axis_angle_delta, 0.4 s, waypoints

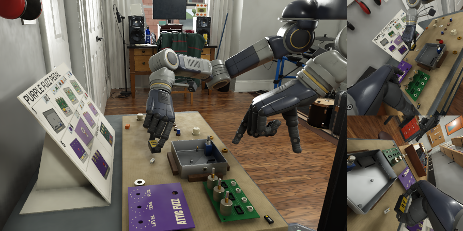R 601 21 88, 35 9 -93, -14 99 4, 28, tips 15 17 124, 15 75 125, 6 45 62, -10 42 56, -22 42 51. L 399 229 170, 2 -1 -100, -91 42 -3, 72, tips 15 12 123, 15 -105 124, 6 -43 75, -10 -40 66, -22 -39 60. Base. Camera 669 680 405, -17 -93 -34, -99 17 1

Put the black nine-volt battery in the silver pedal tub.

right position: -14.5 2.8 0.3; rotation: 0.05 -0.02 -1.00 5.3; gripper: 1.3; thumb: 0.1 1.8 -0.3; index: 0.2 -1.7 -0.3; middle: 0.0 0.0 0.0; ring: 0.0 0.0 0.1; little: 0.0 0.0 0.0
left position: 0.0 0.0 0.0; rotation: 0.94 -0.23 0.27 0.1; gripper: 7.1; thumb: 0.0 0.0 0.0; index: 0.0 0.0 0.0; middle: 0.0 0.0 0.0; ring: 0.0 0.0 0.0; little: 0.0 0.0 0.0
base: 0.0 0.0 0.0
